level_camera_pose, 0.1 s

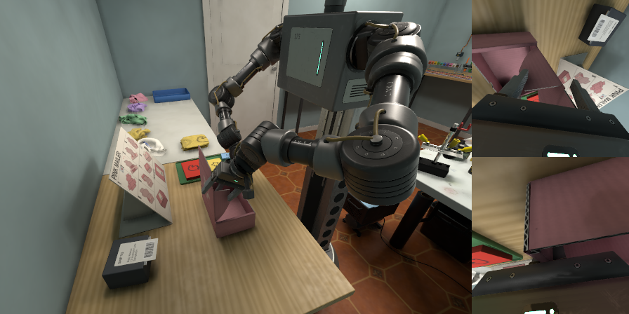R -91 641 745, -50 84 -19, 35 0 -94, 9. L -59 469 531, -53 83 16, -84 -50 -19, 84. Base. Camera 667, 0 53 85, 100 0 0
R477660436450584481535500406009 L485617383447583516416450481084 B500500500

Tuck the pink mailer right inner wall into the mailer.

R477661436449584481535500406008 L484617385447583516416450481084
